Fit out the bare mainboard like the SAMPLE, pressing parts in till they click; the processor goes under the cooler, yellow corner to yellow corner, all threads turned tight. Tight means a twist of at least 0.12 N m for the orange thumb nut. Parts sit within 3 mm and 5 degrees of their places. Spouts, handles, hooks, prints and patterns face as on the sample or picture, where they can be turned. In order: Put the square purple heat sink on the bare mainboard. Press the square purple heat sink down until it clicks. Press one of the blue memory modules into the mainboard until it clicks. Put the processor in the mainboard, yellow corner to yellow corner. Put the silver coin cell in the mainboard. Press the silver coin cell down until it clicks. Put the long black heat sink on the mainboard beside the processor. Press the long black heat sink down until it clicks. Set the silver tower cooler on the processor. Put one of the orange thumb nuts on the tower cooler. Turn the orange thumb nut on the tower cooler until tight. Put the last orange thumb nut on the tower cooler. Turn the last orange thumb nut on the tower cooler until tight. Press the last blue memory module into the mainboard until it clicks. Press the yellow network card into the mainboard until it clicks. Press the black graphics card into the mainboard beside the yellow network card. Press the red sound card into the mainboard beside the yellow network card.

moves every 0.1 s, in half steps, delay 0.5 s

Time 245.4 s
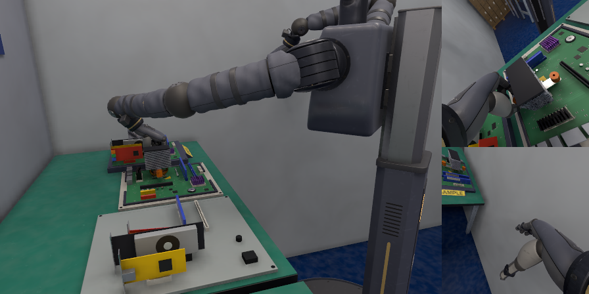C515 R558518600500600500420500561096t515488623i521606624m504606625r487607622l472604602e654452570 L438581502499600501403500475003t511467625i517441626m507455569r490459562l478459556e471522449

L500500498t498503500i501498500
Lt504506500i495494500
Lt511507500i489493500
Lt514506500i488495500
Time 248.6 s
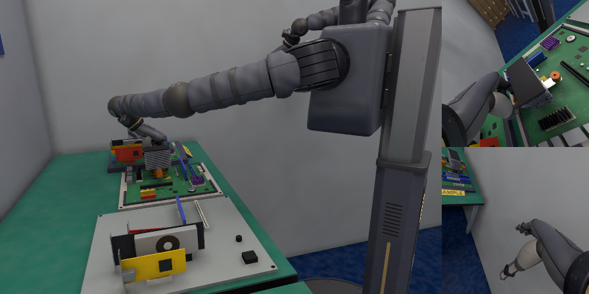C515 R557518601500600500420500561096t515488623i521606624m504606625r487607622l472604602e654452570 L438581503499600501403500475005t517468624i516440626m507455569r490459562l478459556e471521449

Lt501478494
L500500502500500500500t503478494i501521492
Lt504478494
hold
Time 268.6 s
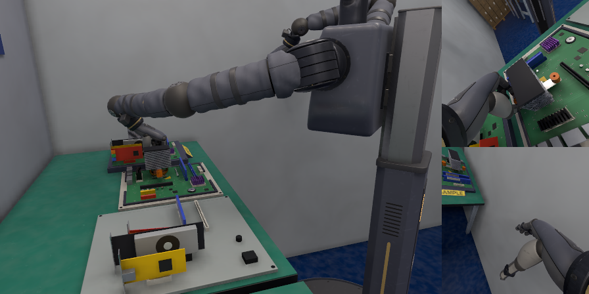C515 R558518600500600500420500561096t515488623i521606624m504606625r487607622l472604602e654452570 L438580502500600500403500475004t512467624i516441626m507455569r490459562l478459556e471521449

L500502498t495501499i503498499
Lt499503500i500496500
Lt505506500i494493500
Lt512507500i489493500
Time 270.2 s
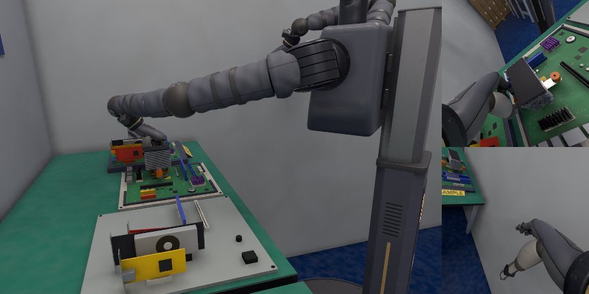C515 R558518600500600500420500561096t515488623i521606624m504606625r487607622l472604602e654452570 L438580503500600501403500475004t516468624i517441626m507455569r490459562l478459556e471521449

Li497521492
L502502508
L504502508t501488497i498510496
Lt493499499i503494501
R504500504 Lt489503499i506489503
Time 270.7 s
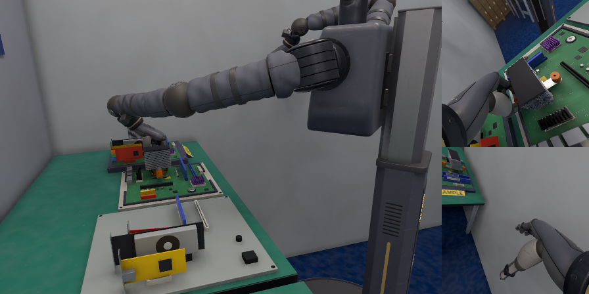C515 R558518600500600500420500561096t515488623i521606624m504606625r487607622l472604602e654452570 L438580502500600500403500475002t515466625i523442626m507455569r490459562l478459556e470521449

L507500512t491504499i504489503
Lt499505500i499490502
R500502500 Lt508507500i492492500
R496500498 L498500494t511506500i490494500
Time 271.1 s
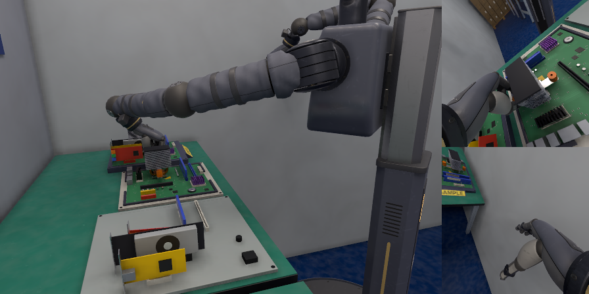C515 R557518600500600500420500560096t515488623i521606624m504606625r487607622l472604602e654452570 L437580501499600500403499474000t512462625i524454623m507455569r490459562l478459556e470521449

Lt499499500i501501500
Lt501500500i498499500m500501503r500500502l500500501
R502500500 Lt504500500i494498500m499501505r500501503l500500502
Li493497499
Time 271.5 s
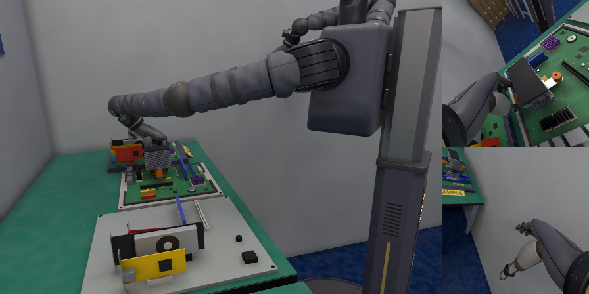C515 R558518601500600500421500561096t515488623i521606624m504606625r487607622l472604602e655453569 L438580503500600500403500475003t503467624i528442626m507455569r490459562l478459556e471521450

Lm500500502r500500502l501501502
L500502502t501502500i499499500
L500504502i499499500
L502504502
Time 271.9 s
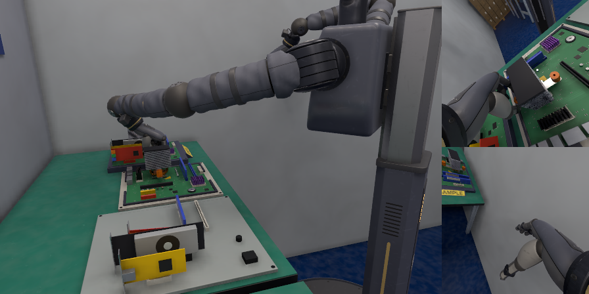C515 R557518600500600500420500561096t515488623i521606624m504606625r487607622l472604602e654452570 L438580502500600501403500475008t509470625i523438626m507456570r490459563l478460557e470521449

hold
hold
hold
Lt500493499i500504500
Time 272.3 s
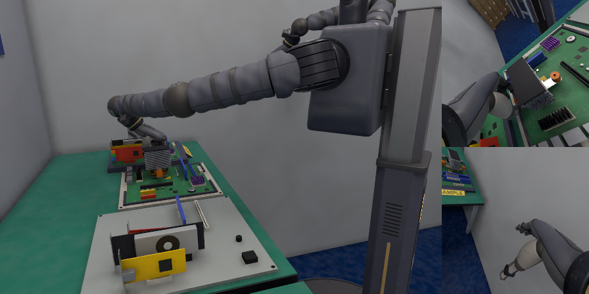C515 R557518600500600500420500561096t515488623i521606624m504606625r487607622l472604602e654452570 L438581503500600501403500475011t515471625i516435625m506456574r490460566l479460559e471521450

hold
Lt500494500i500505500
Lt500501500i500505500
Li501505500
Lt501494499i501504499
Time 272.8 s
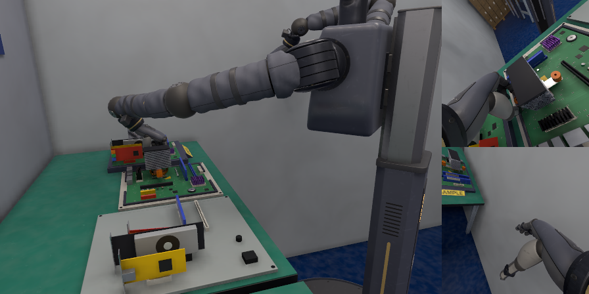C515 R557518600500600500420500561096t515488623i521606624m504606625r487607622l472604602e654452570 L438581503500600501403500475012t515473625i515435625m506456574r491459566l479460559e471522450

Lt501486496i501509496m500500497r500500498l500500498
Lt502480494i502514494r500500497
Li502515494m500500497l501500497
Lm500500497r499500497
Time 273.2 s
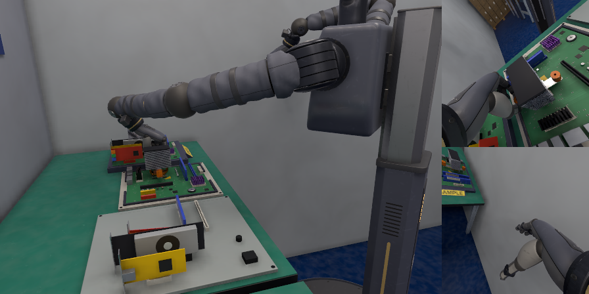C515 R557518600500600500420500561096t515488623i521606624m504606625r487607622l472604602e654452570 L438581503500600501403500475006t515469625i515439626m506456574r491459566l479460559e471522450

Lt502482494m500500497r499500497l501500498
Lm500500497r500500497l500500498
Lm500500497r500500497l500500498
hold
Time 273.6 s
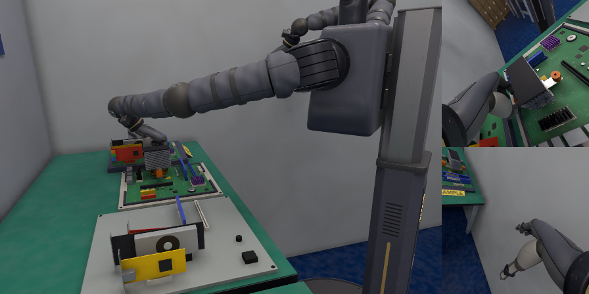C515 R557518600500600500420500561096t515488623i521606624m504606625r487607622l472604602e654452570 L438581503500600500403500475004t515468624i516441625m507456572r491459564l479460558e471522450

Lm500500497r500499497l500499498
hold
Lm500500497l500499498
hold
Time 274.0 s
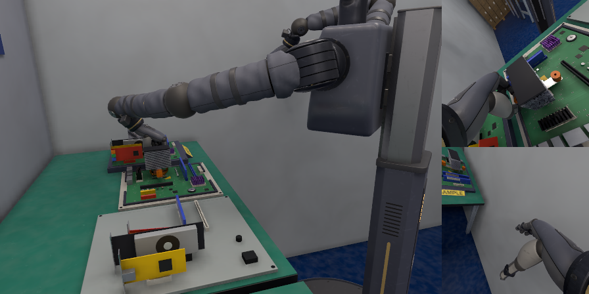C515 R557518600500600500420500561096t515488623i521606624m504606625r487607622l472604602e654452570 L438581503500600500403500475004t514468624i516441625m507456568r490460561l479460555e471522450

Lt503482494m500499498r499499499l500499499
hold
hold
Lr500499499
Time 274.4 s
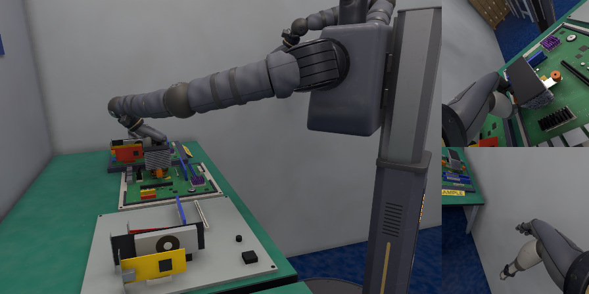C515 R557518600500600500420500561096t515488623i521606624m504606625r487607622l472604602e654452570 L438581503500600501403500475004t514468624i516441625m507456564r490459557l479459552e471522450

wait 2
Lt501491497i502509497m500500501r500501501l500500501
Lt500504500i500496500m500500502r500501502l500501502
Lt500505500i500495500m500500503r500501503
L500500500l501501502
Lt501501500i499498500m500500502r500500502
Lm500501502r500500502l501500502
Lt501498500i500501500
Lt501492499i501508499m500500502l500500501
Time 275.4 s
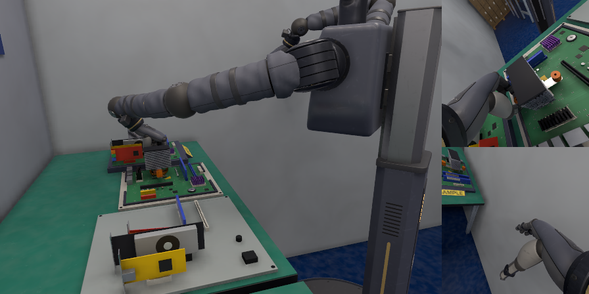C515 R557518600500600500420500561096t515488623i521606624m504606625r487607622l472604602e654452570 L438581503500600501403500475007t515469624i516440625m507455563r490458557l478459552e471522450

Lt501484496i502516496r500500501
Lt501479494i503520494
Lt497481494i503519493
Lt497481494
Lt499480494i504519493r500500501l500500501
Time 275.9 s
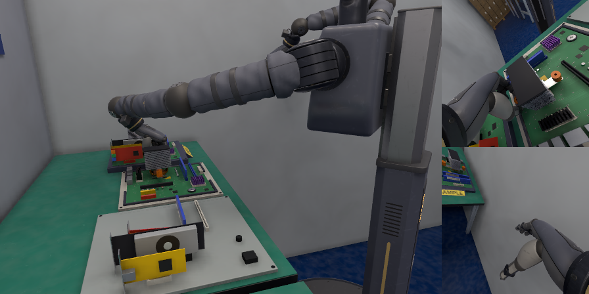C515 R557518600500600500420500561096t515488623i521606624m504606625r487607622l472604602e654452570 L438581503500600501403500475011t515472624i515436625m507456567r490459561l479459555e471522450

Lt499479493i504519492m500500501
Lt500478494
Lt500478494i501520492l501500500
Lt500477494
Lt500477494
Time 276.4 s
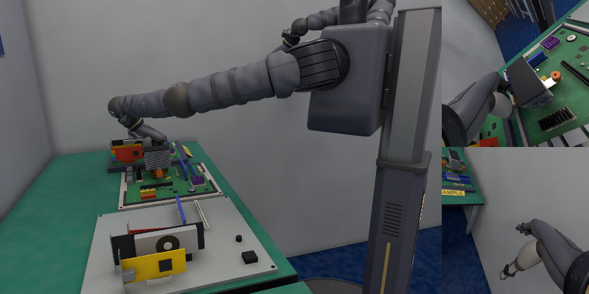C515 R557518600500600500420500561096t515488623i521606624m504606625r487607622l472604602e654452570 L438581503500600500403500475004t514468624i516441625m507455568r490459561l478460555e471522450

Li501520493
Lt489496498i506504499
Lt487498498i508502499
Lt488498498
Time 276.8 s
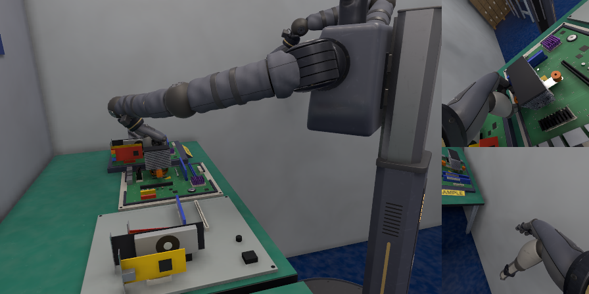C515 R557518601500600500420500561096t515488623i521606624m504606625r487607622l472604602e654452570 L438581503500600501403500475004t514467625i519441625m507455569r490459562l478460556e471522450

Lt498502499i500497499
Lt506506500i494494500
Lt511507500i489494500
Lt511505500i489496500
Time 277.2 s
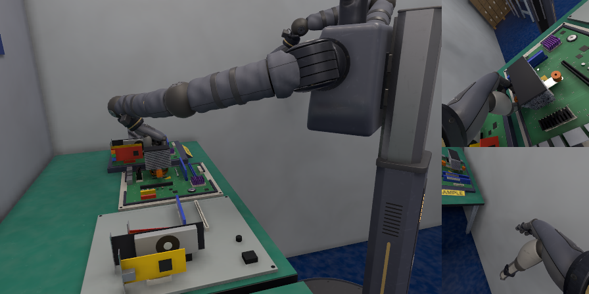C515 R557518600500600500420500561096t515488623i521606624m504606625r487607622l472604602e654452570 L438581503499600500403500474004t513467626i525442626m507455569r490459562l479460556e471522450

Lt508498499i494503499
Lt504487497i499512497
Lt502480495i502519495
Lt497480495i503519494
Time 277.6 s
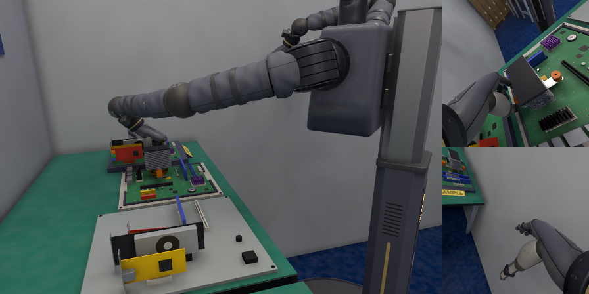C515 R557518601500600500420500561096t515488623i521606624m504606625r487607622l472604602e654452570 L438581503500600500403500475005t504468624i526440625m507455569r490459562l479460556e471522450

Li503519493
Lt499480494
Li504519492
Lt500479493
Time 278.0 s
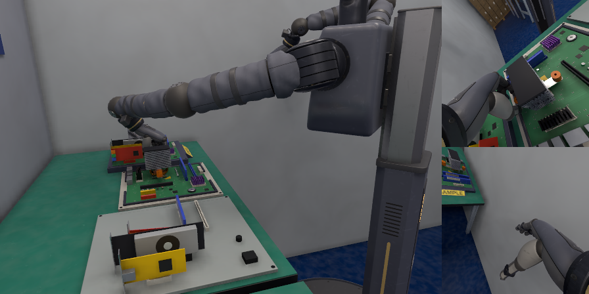C515 R557518600500600500420500561096t515488623i521606624m504606625r487607622l472604602e654452570 L438581503500600501403500475006t515469624i516440624m507455569r490459562l479460556e471522450

Lt500478493i504520492
Lt500477494
Li499521492
hold
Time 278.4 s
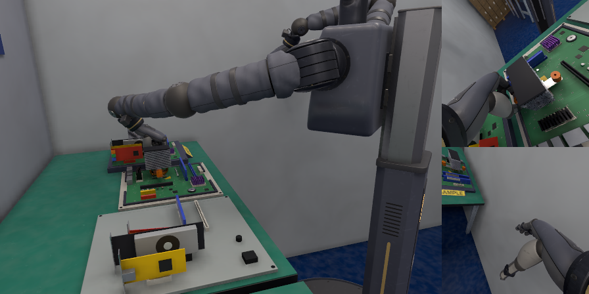C515 R557518600500600500420500561096t515488623i521606624m504606625r487607622l472604602e654452570 L438581503500600501403500475004t514468625i516441625m507455569r490459562l479460556e471522450

Lt503482496i497517494
Lt498488497i501511496
Lt490495498i505504498
Lt486498498i505501499
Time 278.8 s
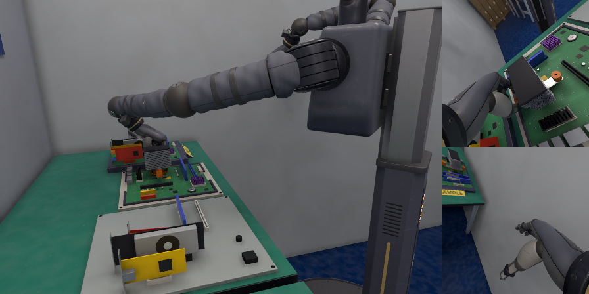C515 R557518600500600500420500561096t515488623i521606624m504606625r487607622l472604602e654452570 L438581503500600501403500474003t514467625i524442625m507455569r490459562l479460556e471522450

Lt491500498i501498499
Lt502505499i496494500
Lt509506500i491493500
Lt511505500i489495500
Lt499499500i501501500
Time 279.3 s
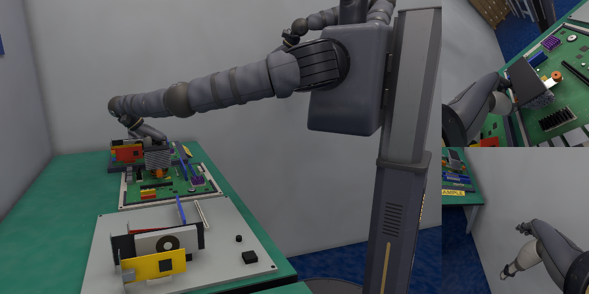C515 R558518600500600500420500561096t515488623i521606624m504606625r487607622l472604602e654452570 L438581503499600500403500474003t511467626i526443626m507455569r490459562l479460556e471522450

Lt502500500i497499500m499501504r500500502l500501501
Lt504500500m499501505l500502503
Lt506502500i495497500r500500502
Li497498500r500500502l500500502
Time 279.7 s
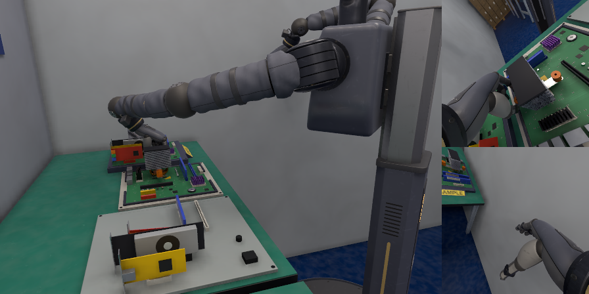C515 R557518601500600500420500561096t515488623i521606624m504606625r487607622l472604602e654452570 L438581503500600500403500475008t507469624i523438625m507455569r490459562l479460556e471522450

L498500500
Lr500501501
hold
hold
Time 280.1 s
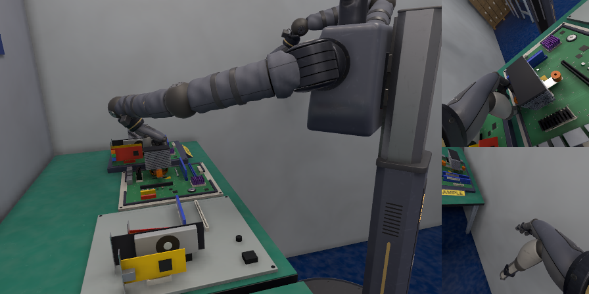C515 R557518600500600500420500561096t515488623i521606624m504606625r487607622l472604602e654452570 L438581503500600501403500475009t512470624i518436625m506456573r490459564l478461557e471522450

hold
Lt500498500
Lt500495500i500504500
hold
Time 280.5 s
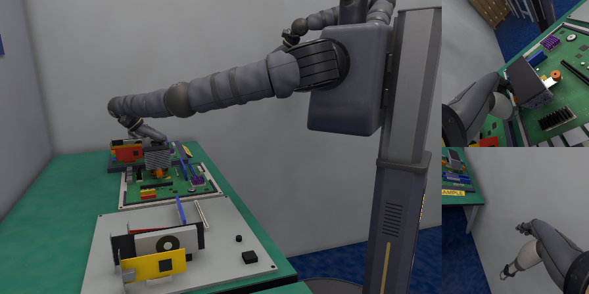C515 R557518600500600500420500561096t515488623i521606624m504606625r487607622l472604602e654452570 L438581503500600501403500475011t515472624i515434625m506456574r490459566l478461559e471522451

Lt500495500
Lt500501500i501504500
hold
Lt500497499i500501500
L500500500t501489497i501507497m500500499r500500499l501500499
Lt502483495i502513495m500500497r500500497l501500497
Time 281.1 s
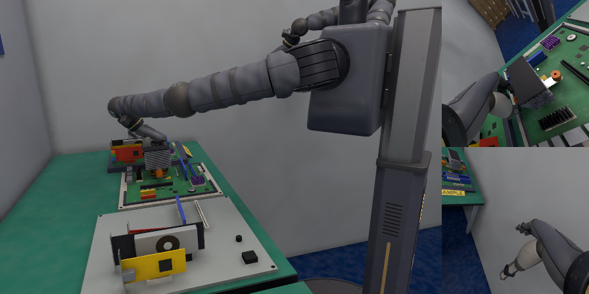C515 R557518600500600500420500561096t515488623i521606624m504606625r487607622l472604602e654452570 L438581503500600501403500475007t515469625i515437625m506456574r490460566l478461559e471522451

Lt502482494i503515494
Li502515495m500500497r500500497l501500497
Lm500500497r500500497
Lm500500497r500500497l501499498
Lm500500497r500500497l500500498
hold
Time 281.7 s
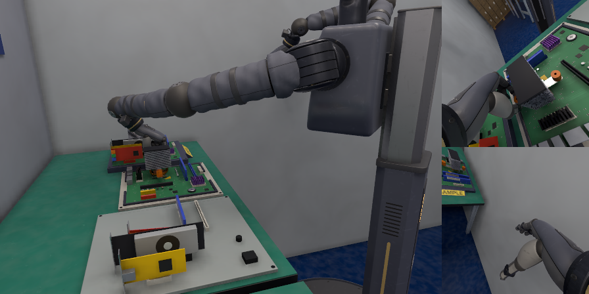C515 R557518600500600500420500561096t515488623i521606624m504606625r487607622l472604602e654452570 L438581503500600501403500475004t515467624i516439625m506456573r490460565l479461558e471522451

Lm500500497r500499497l500500498
hold
Lm500500497
Lm500500497r499499499l500499499
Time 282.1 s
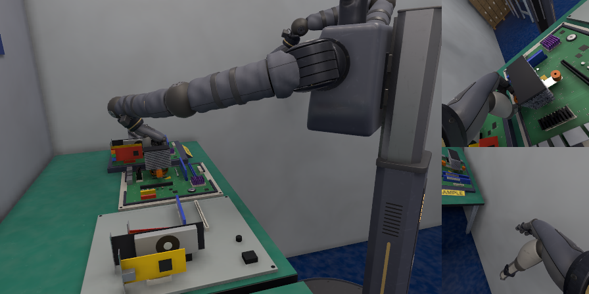C515 R557518600500600500420500561096t515488623i521606624m504606625r487607622l472604602e654452570 L438581503500600501403500475004t515467624i516440625m506456569r490460561l479461555e471522451

hold
hold
Lm500499499r500499499l500499499
hold
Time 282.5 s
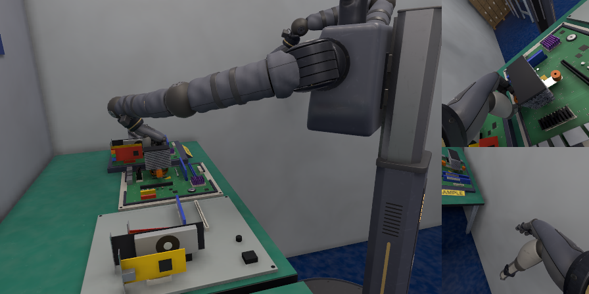C515 R557518600500600500420500561096t515488623i521606624m504606625r487607622l472604602e654452570 L438581503500600501403500475004t515467624i516440625m506456565r490459557l479460552e471522451

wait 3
L502498500
hold
L502498500
hold
hold
Lt501486496i502513496m500500501r500500501l500500501
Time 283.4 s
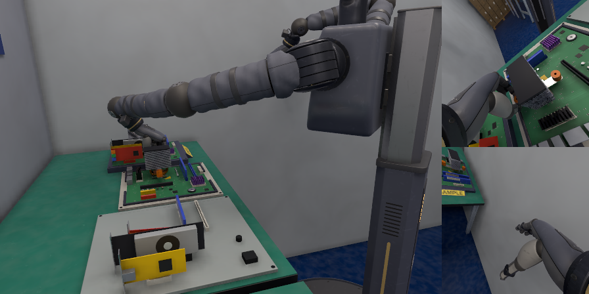C515 R557518600500600500420500561096t515488623i521606624m504606625r487607622l472604602e654452570 L438581503500600501403500475004t515467624i516440625m506455562r490458556l478458551e471522451

Lt500501499i500499499m500500502r500501502
Lt500505500i500495500m500500503l500501502
Lr500500502
Lt501502500m500500502r500500502l501501502
Li499499500m500501502r500500502
Lt501500500
Lt501495499i500505499r500500501l500500501
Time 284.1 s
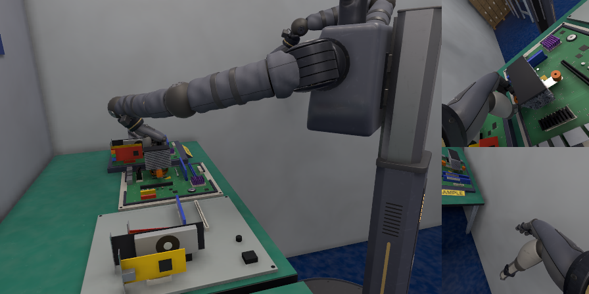C515 R557518600500600500420500561096t515488623i521606624m504606625r487607622l472604602e654452570 L438581503500600500403500475006t515468624i516440625m506455563r490458557l478458552e471522451

Lt501486497i502514497m500500501r500500501
Lt501479495i503520495r500500501
Lt497480495i503519494
Lt497481494m500500501r500500501l501500501
Lt498480493
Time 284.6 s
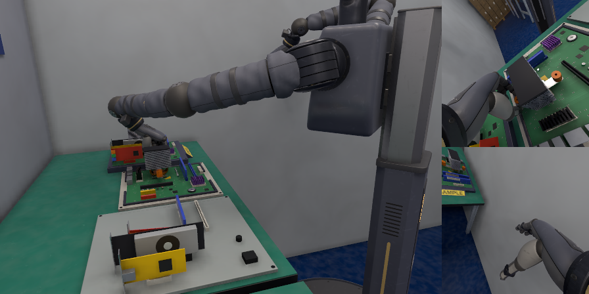C515 R557518600500600500420500561096t515488623i521606624m504606625r487607622l472604602e654452570 L438581503500600501403500475011t516472624i515435625m506456567r490459560l478460554e471522450

Lt499479493i504519492
Lt500478493
hold
L502500502t500477494
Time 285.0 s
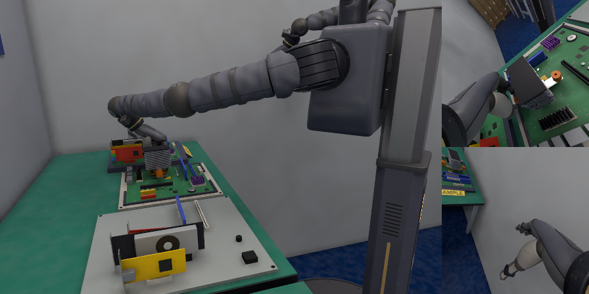C515 R557518600500600500420500561096t515488623i521606624m504606625r487607622l472604602e654452570 L438581503500600501403500475004t515467624i516441625m506456567r490459561l478460555e471521451

Li501520493m500500501
L502502500t501477494
Lt491495498i506504499
Lt488497498i507502499
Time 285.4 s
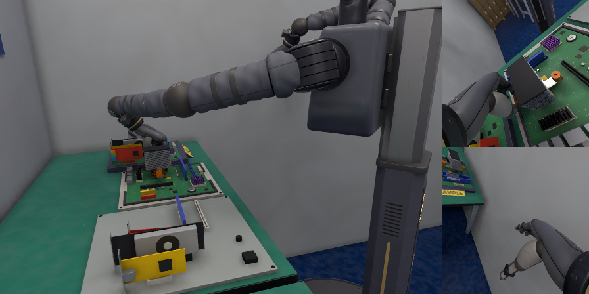C515 R557518600500600500420500561096t515488623i521606624m504606625r487607622l472604602e654452570 L438581503500600501403500475003t514467625i518441625m507456568r490459562l479460556e471522450

Lt488497498i507501499
Lt497502499i502498499
Lt504506500i495495500
Lt510507500i489493500
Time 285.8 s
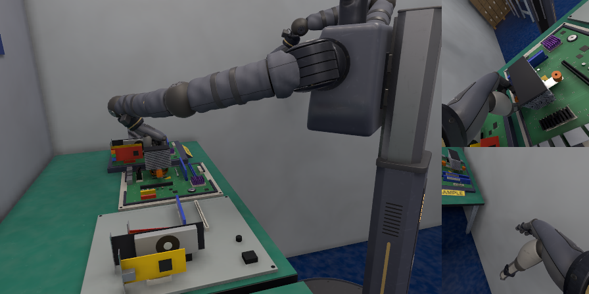C515 R557518600500600500420500561096t515488623i521606624m504606625r487607622l472604602e654452570 L438581503499600501403500474003t514467626i521441626m506456569r490459562l479460556e471521450

Lt512505500i488495500
Lt509500500i493500500
Lt505491498i499510498
Lt502482495i502518495
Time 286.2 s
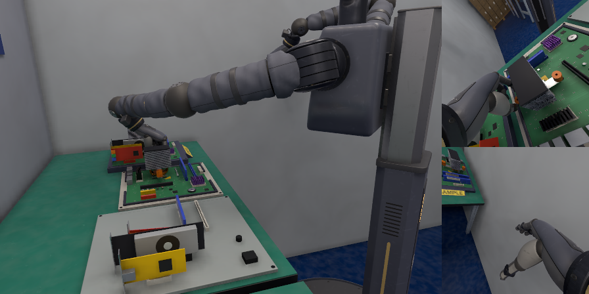C515 R558518601500600500420500561096t515488623i521606624m504606625r487607622l472604602e654453570 L438581503500600501403500475001t502465624i529442625m506456569r490459562l479460556e471522450

Lt502479494i503519494
Lt498480494i503518494
Li503518493
Lt499479493i502518492
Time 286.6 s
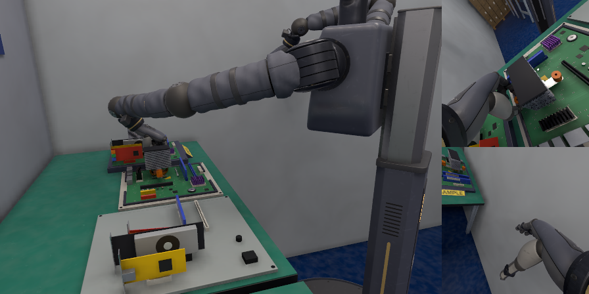C515 R557518601500600500420500561096t515488623i521606624m504606625r487607622l472604602e654452570 L438581503500600500403500475010t514471624i516436625m507456569r490459562l479460556e471522450

Li502519492
Lt500478493r500500501
L500500500t500477494i503519493
Lt501476494
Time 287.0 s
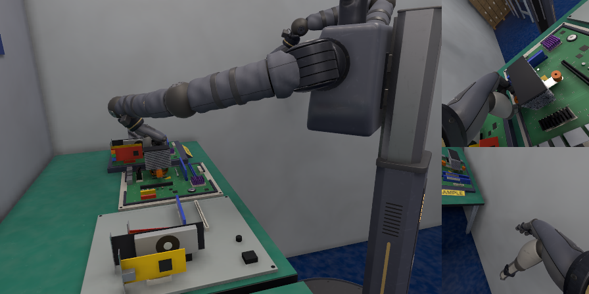C515 R557518600500600500420500561096t515488623i521606624m504606625r487607622l472604602e654452570 L438581503500600501403500475004t514468624i517441625m507456569r490459562l479460556e471522450

hold
Li499520492
Lt500485497i501513496
Lt492493498i504506498
Lt487498498i506501499
Lt489499498i502499499
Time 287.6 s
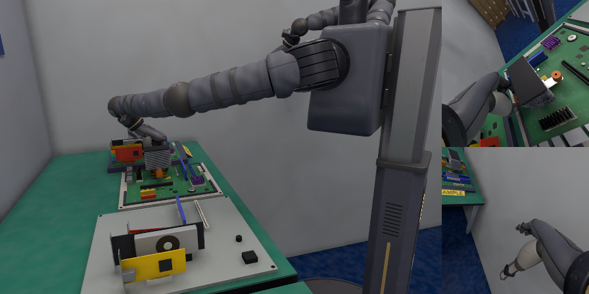C515 R557518600500600500420500561096t515488623i521606624m504606625r487607622l472604602e654452570 L438581503499600501403500475003t514467626i521441626m507456569r490459563l479460556e471521450

Lt499503499i497495500
Lt508506500i492493500
Lt511506500i489494500
Lt499499500i501501500
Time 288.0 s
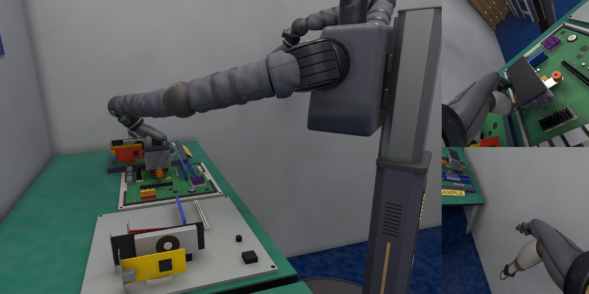C515 R558518600500600500420500561096t515488623i521606624m504606625r487607622l472604602e654452570 L438581503499600500403500474002t509467626i527443625m507456569r490459563l479460556e471521450

Lt501500500i499500500m500500503r500500501l500500501
Lt505501500i495499500m500500505r500500502l500500502
hold
Lt504502500i497498501r500500502l500500502
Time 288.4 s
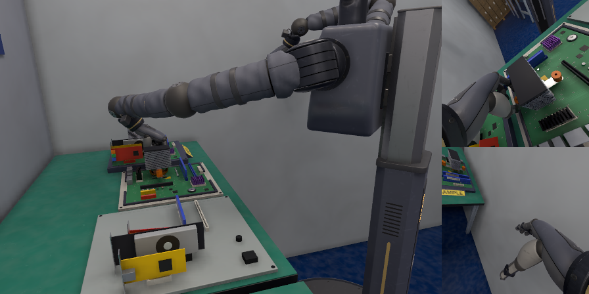C515 R557518601500600500420500561096t515488623i521606624m504606625r487607622l472604602e654452570 L438581503500600501403500475007t508469625i522437625m507456569r490459563l479460556e471522450

Li499499500
Lr500501501l500501501
Lt500501500
hold
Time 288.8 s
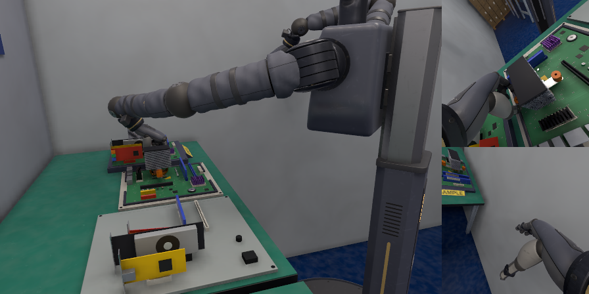C515 R557518600500600500420500561096t515488623i521606624m504606625r487607622l472604602e654452570 L438581503500600501403500475009t513470625i517436625m507456573r490459564l479460557e471522450

hold
L500488500
L500476500
L500470500
L500472500
L500482500
hold
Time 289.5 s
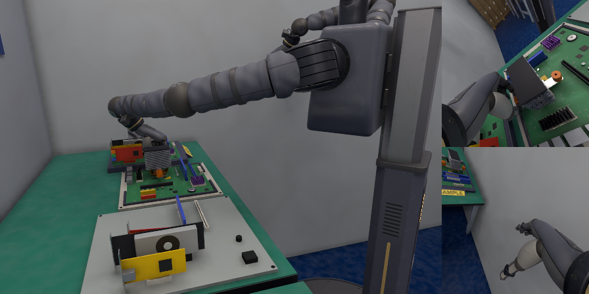C515 R557518600500600500420500561096t515488623i521606624m504606625r487607622l472604602e654452570 L438581503500600500403500475012t515472625i515434625m507456574r490460566l478461559e471522450

hold
hold
hold
hold
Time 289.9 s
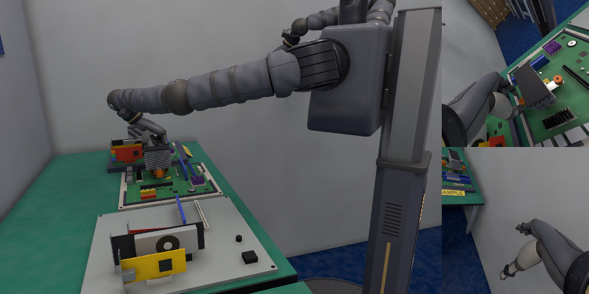C515 R557518600500600500420500561096t515488623i521606624m504606625r487607622l472604602e654452570 L438575503499600501403500475012t515472625i515434625m507456574r490460566l478461559e470520449

Lt500504501i500494502m499501505
Lt500516502i501483503m499496522
Lt500529501i504470501m498474543
Lt501533497i506469497m499449543
Lt501524496i506479496m501449525
Li505490497m503463506
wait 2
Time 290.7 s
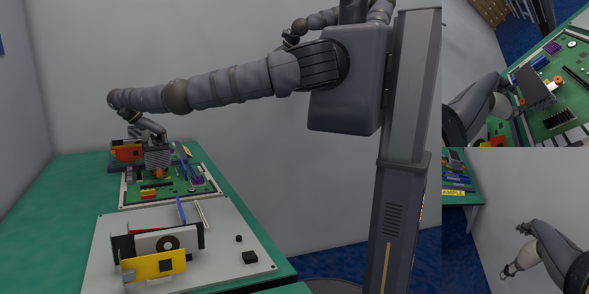C515 R557518600500600500420500561096t515488623i521606624m504606625r487607622l472604602e654452570 L438575503500600501403500475021t514478626i515426627m506457583r490460566l478461559e470519449

Lm500498500
hold
Li500497499
hold
